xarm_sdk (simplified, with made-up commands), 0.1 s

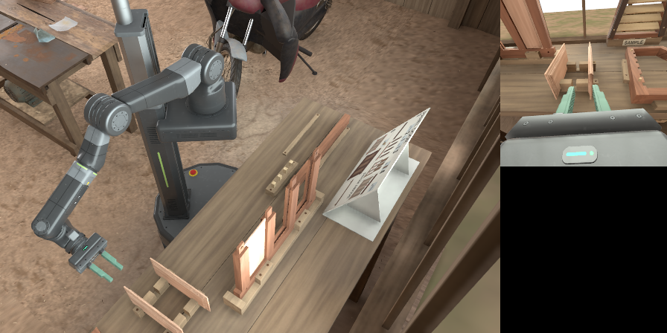R -205 -677 886, 78 -52 -34, -54 -84 3, 34. Base. Camera 193 -1267 2072, 1 63 -77, 100 -4 -1
arm.set_servo_cartesian([-205.4, -676.9, 886.2, 175.1, -70.1, -28.4])
arm.set_gripper_position(260)
base.move(0.0, 0.0, 0.0)

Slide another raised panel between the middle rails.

arm.set_servo_cartesian([-215.4, -683.8, 870.4, 180.7, -73.2, -37.3])
base.move(0.1, 0.1, 0.0)
